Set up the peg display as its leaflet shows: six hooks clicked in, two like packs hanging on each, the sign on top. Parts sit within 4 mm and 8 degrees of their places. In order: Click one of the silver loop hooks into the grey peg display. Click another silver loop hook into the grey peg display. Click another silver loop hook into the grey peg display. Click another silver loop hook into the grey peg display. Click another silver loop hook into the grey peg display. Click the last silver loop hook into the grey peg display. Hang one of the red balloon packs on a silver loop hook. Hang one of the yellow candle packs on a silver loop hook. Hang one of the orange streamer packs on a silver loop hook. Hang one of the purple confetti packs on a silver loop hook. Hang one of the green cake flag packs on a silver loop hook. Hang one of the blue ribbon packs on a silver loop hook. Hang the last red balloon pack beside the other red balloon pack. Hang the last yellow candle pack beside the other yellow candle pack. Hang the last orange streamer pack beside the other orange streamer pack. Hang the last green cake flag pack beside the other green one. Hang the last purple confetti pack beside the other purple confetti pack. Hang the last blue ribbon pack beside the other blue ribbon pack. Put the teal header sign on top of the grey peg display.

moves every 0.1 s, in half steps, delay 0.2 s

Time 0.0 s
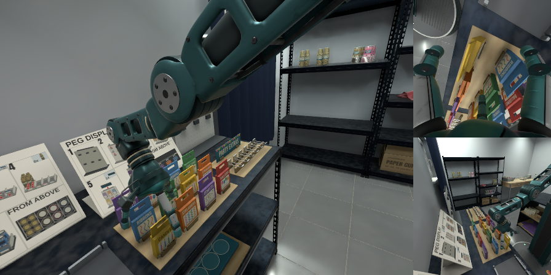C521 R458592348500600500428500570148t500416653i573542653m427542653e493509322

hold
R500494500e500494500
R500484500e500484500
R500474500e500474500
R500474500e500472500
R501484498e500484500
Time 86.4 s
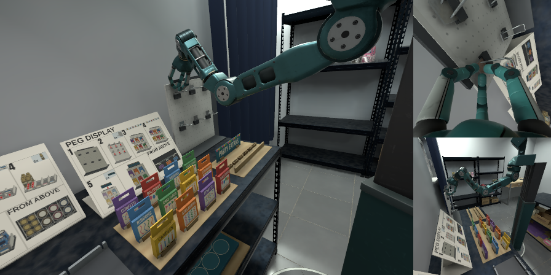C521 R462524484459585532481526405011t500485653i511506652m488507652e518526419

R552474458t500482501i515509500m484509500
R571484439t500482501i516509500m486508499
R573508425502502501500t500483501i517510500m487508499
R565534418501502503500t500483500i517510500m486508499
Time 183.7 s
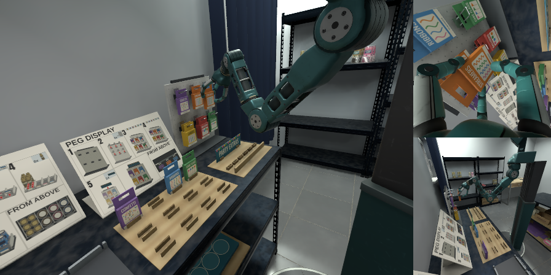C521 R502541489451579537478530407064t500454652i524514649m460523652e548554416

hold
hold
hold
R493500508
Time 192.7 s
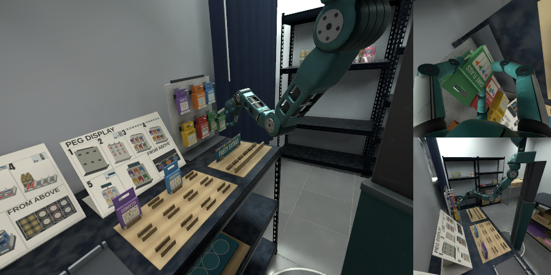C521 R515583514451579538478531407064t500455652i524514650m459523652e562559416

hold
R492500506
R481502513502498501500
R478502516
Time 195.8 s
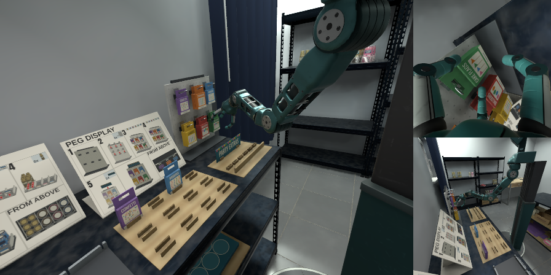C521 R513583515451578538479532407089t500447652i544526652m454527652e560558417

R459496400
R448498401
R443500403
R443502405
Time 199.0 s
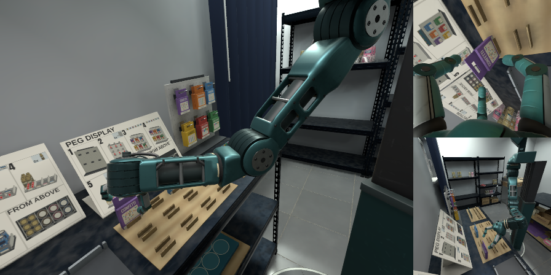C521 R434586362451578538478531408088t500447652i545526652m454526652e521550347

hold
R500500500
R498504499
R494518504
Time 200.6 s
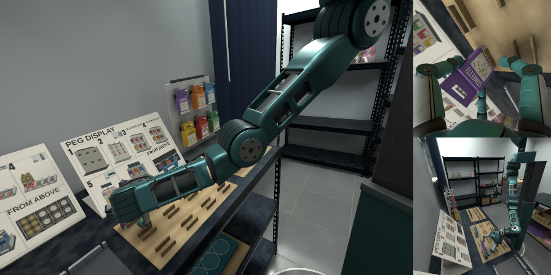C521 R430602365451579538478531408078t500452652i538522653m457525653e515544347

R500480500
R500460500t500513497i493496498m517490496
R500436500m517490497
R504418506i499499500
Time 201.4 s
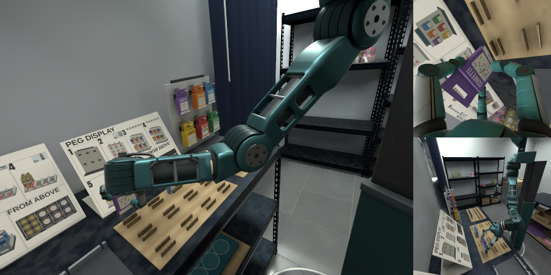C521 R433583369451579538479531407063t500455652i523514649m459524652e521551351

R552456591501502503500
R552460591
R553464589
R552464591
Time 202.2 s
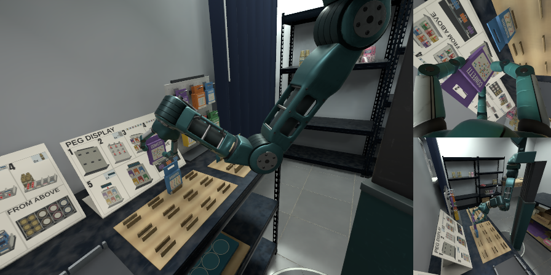C521 R454564406451578538478531407063t500455652i524514649m459524652e533563369

R552462591
R553464589
R554464592
R552462591t500512498m517491497
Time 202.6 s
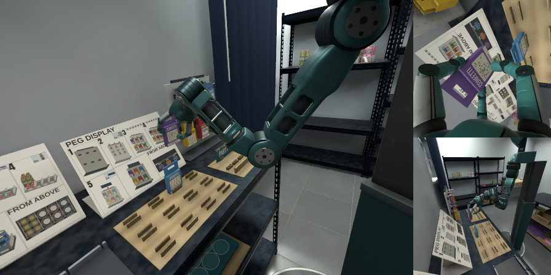C521 R464557423451578538478531407063t500455652i524514649m459524652e535564376

R552462591m517491497
R552462591m517492497
R550464592m517492497
R545464593m517492497
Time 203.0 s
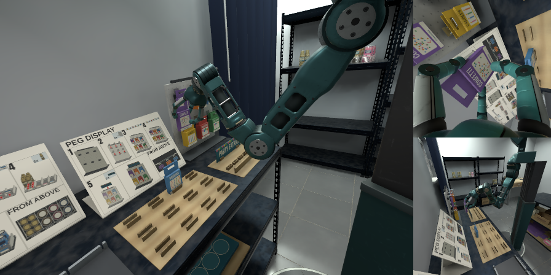C521 R475550442451578538478531407063t500455652i524514649m459524652e536562387

R528470589m517492497
R508476578m518492497
R486486556m518492497
R474494536m518492497
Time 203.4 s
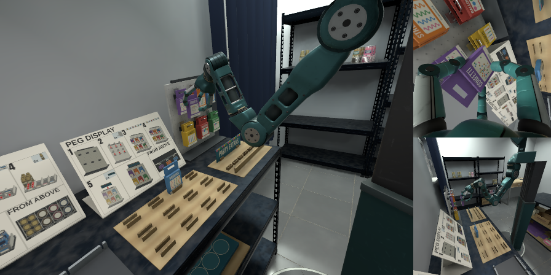C521 R484542461451579538478531407063t500455652i524514649m459524652e537558400

R478498516m518492497
Rm518492497
Rm518492497
Rm518492497
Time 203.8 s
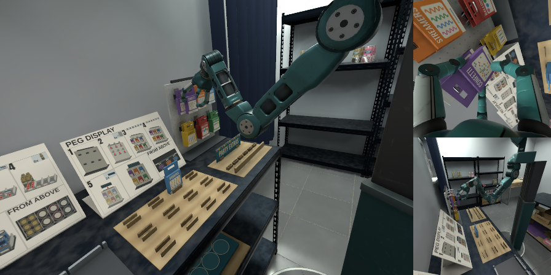C521 R481541470451579538478531407063t500455652i524514649m459524653e535553406

R499500502m518492496
R491500510502496501500m518492496
R482500517502494501500m518492496
R479504520m518492497
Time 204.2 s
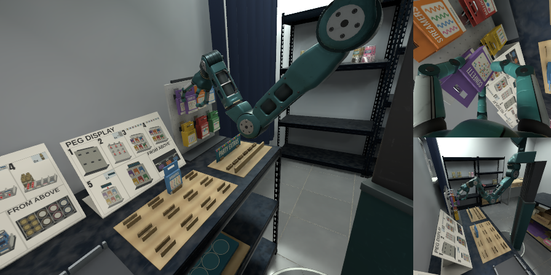C521 R480541471451578538478531408063t500455652i524514649m459524652e535553406

R479508518500498500500m518493497
R480510515m518493497
R483508513m518493497
R489504507m518493497
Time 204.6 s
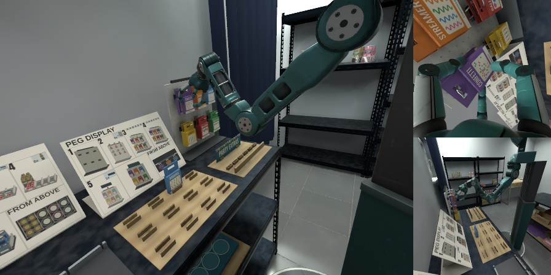C521 R476541474450578537480531407063t500455652i524514649m459524652e534552407

Rm518493497
Rm518493497
Rm518493497
Rt500510499m514494498
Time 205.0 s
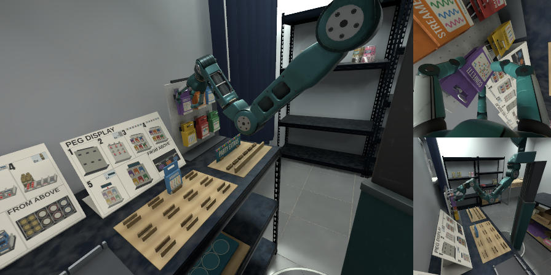C521 R474542476450578537481532407063t500455652i524514649m459524652e533551408

R500502500t500503500m505498500
Rt500499500m499500500
Ri501501500
Rt500499499i502501500m499501499
Rt500498500i503502500m499501500
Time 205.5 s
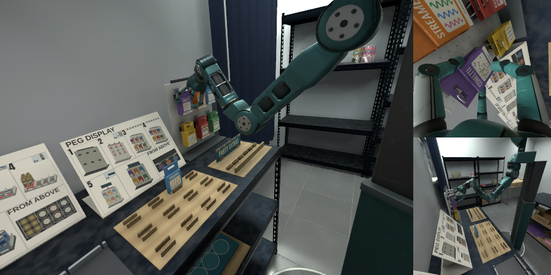C521 R474543476450578537481532407066t500453653i524514649m457525653e533551408

Rt500495500i508504501m496502500
Rt500492500i516509502m493504500
Rt500495500i517510503m496503500
Rt500499500m499500500
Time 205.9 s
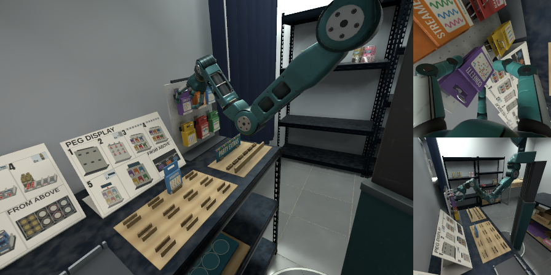C521 R474543476450578537481532407075t500450652i529517650m454526653e533551408

R503500499t500502500i507504501m503499500
R516496490m504498500
R531490476
R546488456
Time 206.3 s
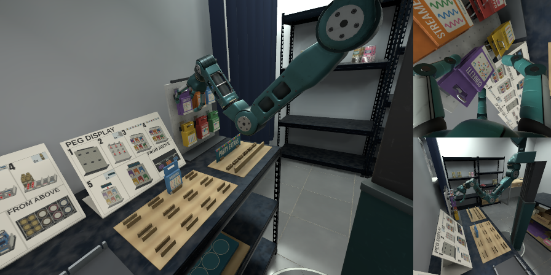C521 R474543475450578537481532407089t500447652i544525652m453527653e534551408

R550496438
R530516421
R502540410
R482556408498502499500
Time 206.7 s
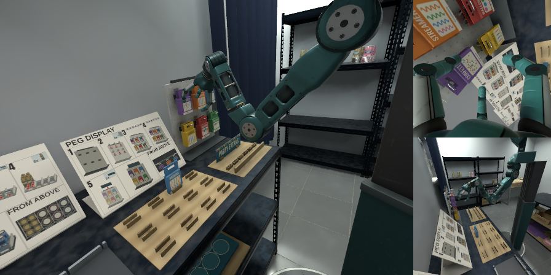C521 R483541465449578538480532407088t500448652i545526652m455526653e537556404

R472562411
R470562412
R471562415
R471564415
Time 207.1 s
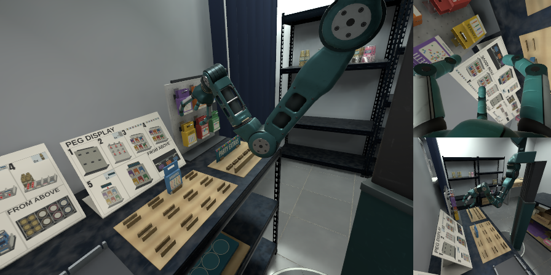C521 R479555444450578538479531407088t500448652i545526652m455526653e542565386

R471562415
R469562414
R469562414498502499500
R469564414
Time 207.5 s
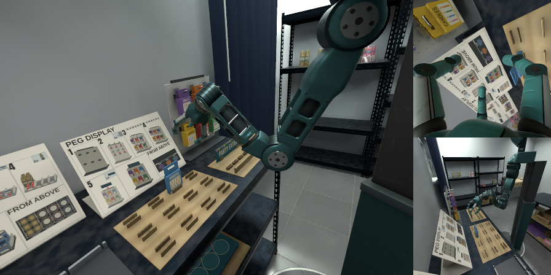C521 R474566428450578538479532407088t500448652i545526652m455526653e546569378

R471562417
R473562422
R474558431
R482550452
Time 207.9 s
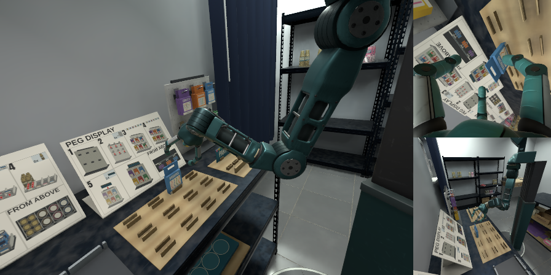C521 R467579410451578538478531407088t500448652i545526652m455526653e550571370

R492538474
R497522491
hold
hold
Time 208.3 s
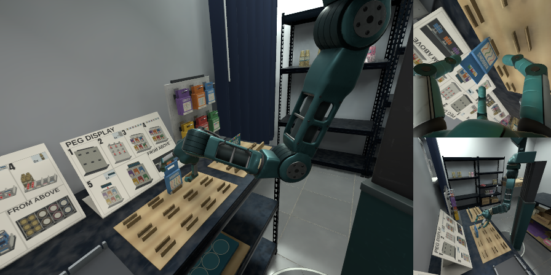C521 R464589401451578538478531407088t500448652i545526652m455526653e551571366

hold
R496518505501502498500
R491536510
R487544513
R485544512t500503500i498499500m502499500
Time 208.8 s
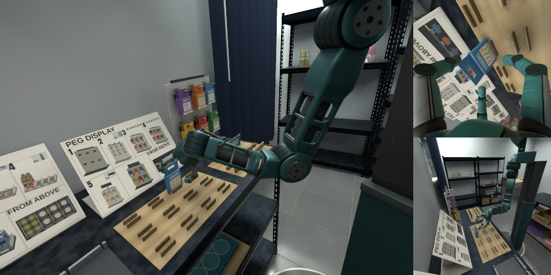C521 R464591401451579538478531407088t500448652i545526652m455526653e551571366

R489538507t500508500i493496500m507496500
R494528504t500501500i498499500m502499500
R499516504500502500500t500505499i493496499m507496499
R499508502t500509499i489494498m512493498
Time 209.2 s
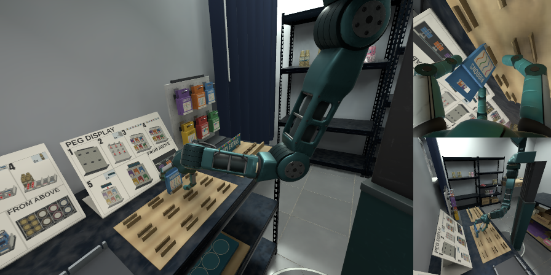C521 R461600404452579538478531408083t500451652i543525652m457525653e550571367

Rt500512498i486492497m515491497
hold
Rt500515498i492495498m516491497
Rt500514498
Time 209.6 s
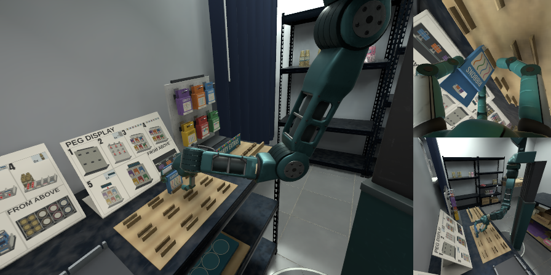C521 R461602404452579539477531408069t500453652i530517650m460523652e550571367

R500498500
R501482498
R499460502499498502500
R508442515
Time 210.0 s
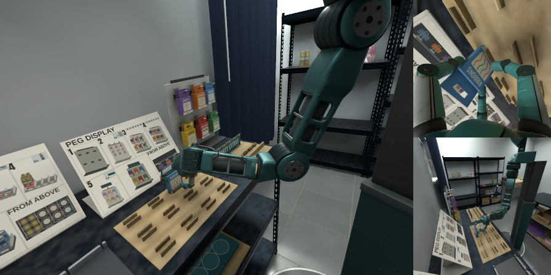C521 R461602404452579539477531408064t500454652i524514649m460523652e550571367

R522436535
R538438559
R548446579
R551452588
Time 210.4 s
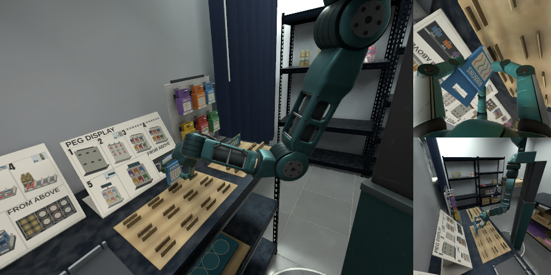C521 R463591407451578538478531408064t500454652i524514649m460523652e550571368

R553456589
R553456589
R553458589
R553456589
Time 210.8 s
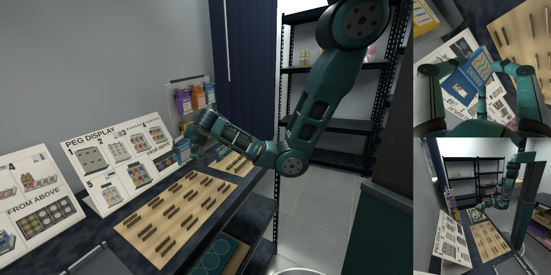C521 R475579427451579538478531407064t500454652i524514649m460523652e554572375

R553456589
R553456589
R555458590
R553456589
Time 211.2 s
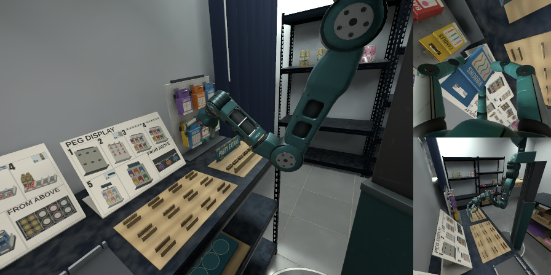C521 R486570446451579538478531407064t500454652i524514649m460523652e555571383

R553456587
R553456587
R555458590
R554456592
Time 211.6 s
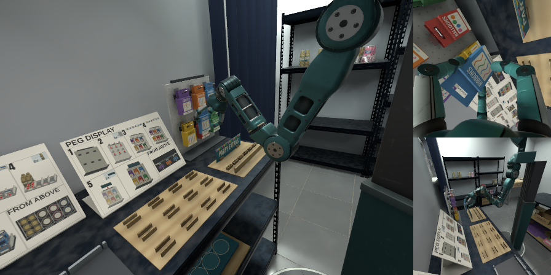C521 R497561465451579538478531407064t500454652i524514649m460523652e554567395

R553456589
R553456587
R553456589
R550458590
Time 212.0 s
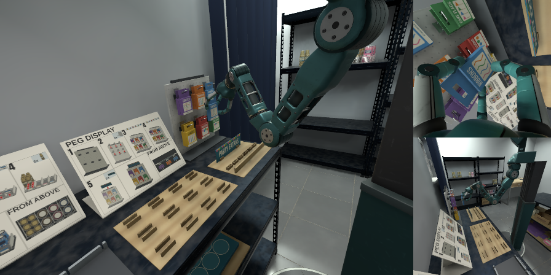C521 R507553482451579538478531407064t500454652i524514649m460523652e554563407

R544458590
R528464587
R510470579
R486484556
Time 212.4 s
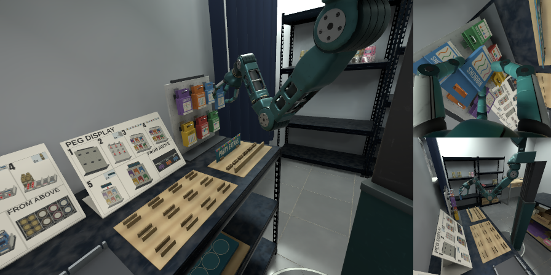C521 R517544501451579537478530407064t500454652i524514649m460523652e558553422

R472494535
R476500515
R491498503
hold
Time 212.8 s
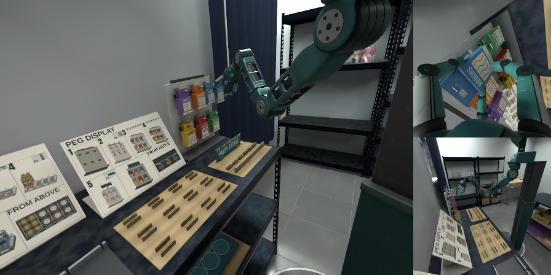C521 R516540514451579537478530407064t500454652i524514649m460523652e557545430

hold
R492502506500498500500
R483502513503498499500
R480502517503498499500
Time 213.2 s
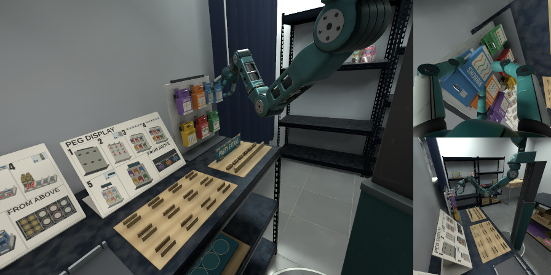C521 R515540514451578538478531408064t500454652i524514649m460523652e556544430

R480504515
R483506513
R485508512
R485508512
